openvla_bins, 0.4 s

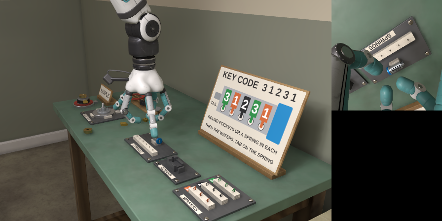R -55 29 884, 0 94 35, 85 -19 49, 28, tips 0 -22 132, 113 -37 129, 13 17 133, -13 17 133, -113 -37 129. Base. Camera 426, 0 -93 -36

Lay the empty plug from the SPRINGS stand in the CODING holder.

128 133 137 127 134 130 44 128 128 128 128 128 128 128 128 128 128 128 128 128 128 128 128 128 128
